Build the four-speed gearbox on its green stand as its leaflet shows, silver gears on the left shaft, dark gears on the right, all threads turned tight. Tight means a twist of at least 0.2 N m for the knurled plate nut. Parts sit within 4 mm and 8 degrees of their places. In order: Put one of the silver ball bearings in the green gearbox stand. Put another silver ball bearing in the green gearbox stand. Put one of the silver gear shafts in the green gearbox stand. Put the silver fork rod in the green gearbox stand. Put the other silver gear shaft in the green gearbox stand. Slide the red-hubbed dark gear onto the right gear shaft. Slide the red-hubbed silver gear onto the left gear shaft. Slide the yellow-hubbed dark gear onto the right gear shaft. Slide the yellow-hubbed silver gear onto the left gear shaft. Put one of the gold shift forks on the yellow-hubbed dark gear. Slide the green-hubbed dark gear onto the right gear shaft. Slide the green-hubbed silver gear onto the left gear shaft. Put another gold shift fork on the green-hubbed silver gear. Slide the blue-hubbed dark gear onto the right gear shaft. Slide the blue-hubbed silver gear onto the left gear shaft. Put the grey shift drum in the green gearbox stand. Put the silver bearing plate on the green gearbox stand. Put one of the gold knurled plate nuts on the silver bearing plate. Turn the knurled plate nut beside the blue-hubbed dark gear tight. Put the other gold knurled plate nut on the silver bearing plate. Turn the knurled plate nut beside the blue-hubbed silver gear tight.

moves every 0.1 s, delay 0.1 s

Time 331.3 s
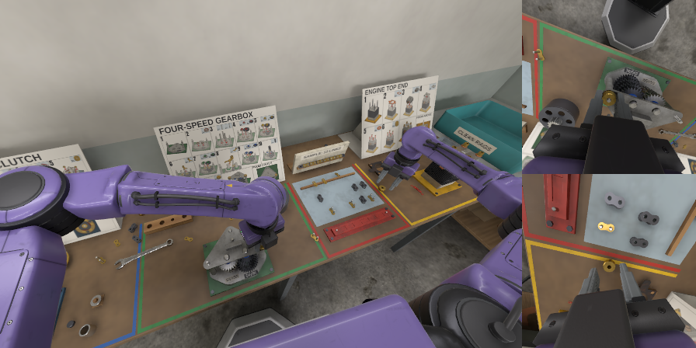C548 R625645364500600499431500572040e625573282 L504626298500600501407500463024e422556287

L500500498499566500500e495530502
L500500498499546500500
L499500498500523500500
hold
L499500498500501500500
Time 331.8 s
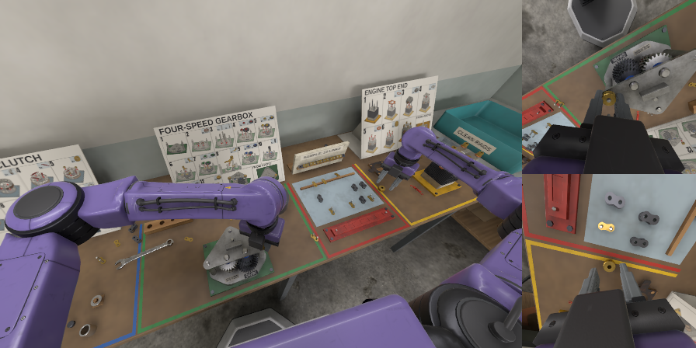C548 R625645364500600499431500572040e625573283 L504626298500600501406500534024e420567288

hold
L499500499500500500500
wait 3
L499500499499479500510
L499500498499459500508e500483499
L499500498499443500500
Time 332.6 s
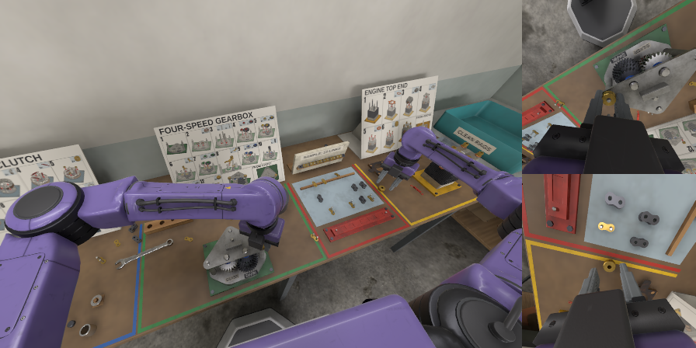C548 R625645364500600499431500572040e625573283 L504626298500600501405500530033e420566288

L500500498500440500500e503476498
L500500499500440500500
L500500500500440500500e505476497
L500499500500440500500
L500499500500440500500e506474495
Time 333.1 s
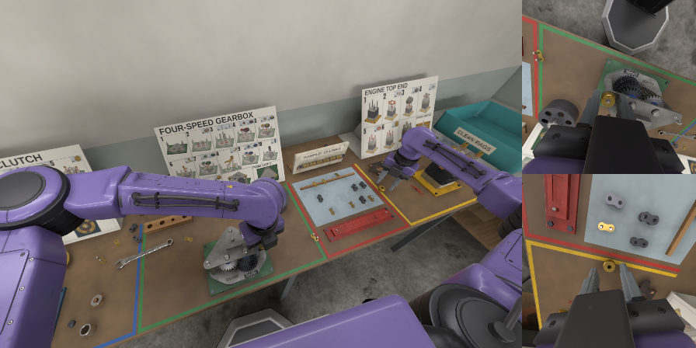C548 R625645365500600499431500572040e625573283 L504626298500600500422500438032e422553286

L500499500500440500500
L500500500500447499500e507480495
L500500500500483499500
L499500500500525500467e495514503
L499500500500555500500
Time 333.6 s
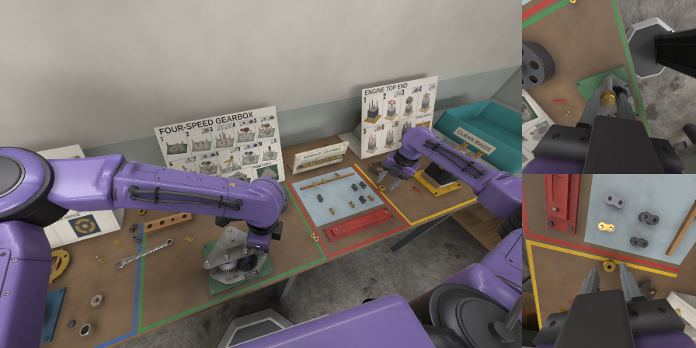C548 R625645365500600500431500572040e625573283 L504626298500600501479501402032e424545285

L499500499500565500500e492530506
L500500499500567500500
L500500499500568501500e494530505
L500500499500568501500
L499500499500568500500e496532503
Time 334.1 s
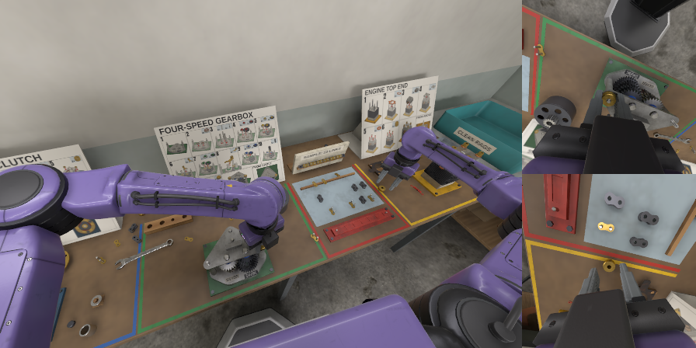C548 R625645364500600499431500572040e625573283 L504626298500600500410500456025e421557287

L499500500500568500500
L499500500500564500500e497529501
L500500500501545500500
L500501500500523500500
hold
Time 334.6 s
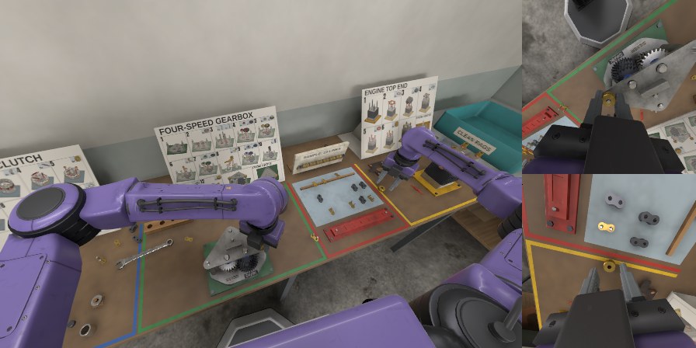C548 R625645364500600499431500572040e625573283 L504626298500600500413500550025e420569288

L500501500500502500500
hold
hold
L500501499500526500500
L500501499500551500500e499523499
L500501499500570500500
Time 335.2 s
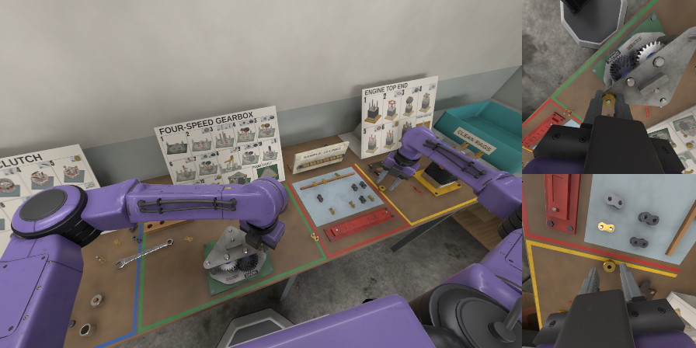C548 R625645365500600499431500572040e625573283 L504626298500600501423500564025e420571288

L500500500500574500500e503532498
L500500500500575500500
L500500499500571500500e503532496
L500500499500550500500
hold
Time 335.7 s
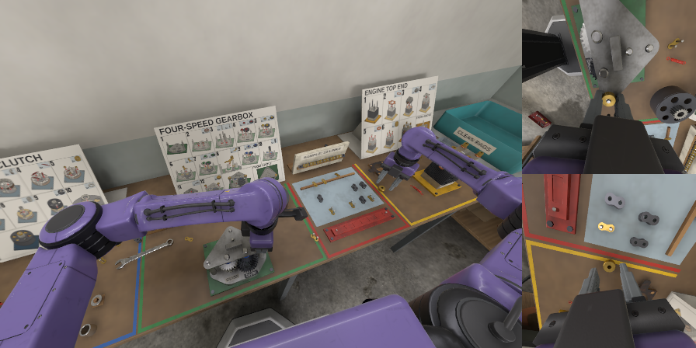C548 R625645364500600499431500572040e625573283 L503626298500600501521499598025e421584286

hold
hold
L500501499500501500500
hold
hold
